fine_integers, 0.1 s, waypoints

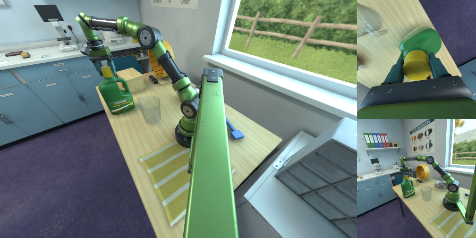R 490 -152 264, -1 0 -100, 95 30 -1, 60. Camera -6 420 549, 12 -70 -71, -99 -17 0
48964,-15195,26442,-18532,-25235,88,5974

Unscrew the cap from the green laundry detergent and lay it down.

48998,-15469,26026,-9652,-29905,6,4978
